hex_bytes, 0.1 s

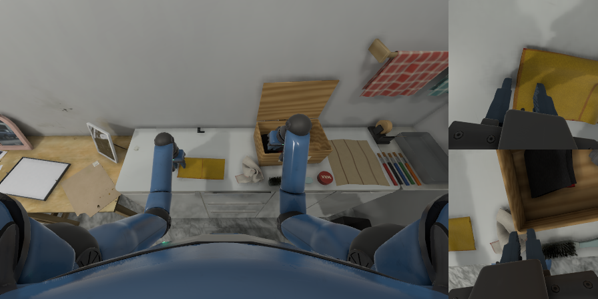R 213 638 416, -11 96 27, 99 11 3, 13. L -234 810 409, 7 100 0, 100 -7 -3, 34. Base. Head 0 58. Camera 832, 0 85 53, 100 0 0

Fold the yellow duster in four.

800800800800800800DD88047FE818800800800A21800800800800800
